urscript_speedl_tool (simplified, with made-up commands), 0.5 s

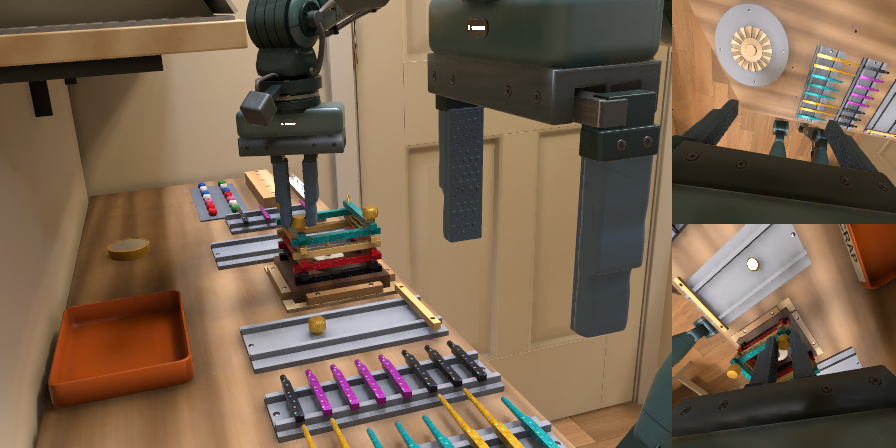R -54 223 702, 0 100 0, -100 0 7, 17. L 82 120 298, 0 100 0, -28 0 96, 110. Base. Camera 322, -2 32 95, 100 6 0

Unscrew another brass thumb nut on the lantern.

right: speedl(in_tool([0.000, 0.000, 0.000, 0.01, 0.01, -2.25]), a=5)
right: rq_move(234)
left: speedl(in_tool([0.000, 0.000, 0.000, 0.00, 0.00, 0.00]), a=5)
left: rq_move(0)
set_base([0.000, 0.000, 0.000])
